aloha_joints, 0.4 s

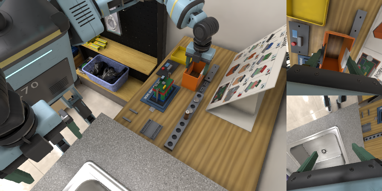R joints 137 26 -86 93 -67 103 -109, 461 -101 329, 0 0 -100, 0 100 0, 110. L joints -38 109 45 87 100 -74 -72, 472 532 82, 1 0 -100, 99 12 1, 75. Torso joints 441. Base. Camera 701 -58 692, -42 42 -80, 76 65 -6
[-0.662, 1.899, 0.786, 1.527, 1.745, -1.283, -1.253, 0.68, 2.387, 0.456, -1.496, 1.630, -1.170, 1.797, -1.906, 1.00, 0.441, 0.000, 0.000, 0.000]

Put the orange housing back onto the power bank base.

[-0.630, 1.888, 0.804, 1.538, 1.740, -1.329, -1.248, 0.58, 2.389, 0.458, -1.494, 1.632, -1.169, 1.798, -1.905, 1.00, 0.440, 0.000, 0.000, 0.000]
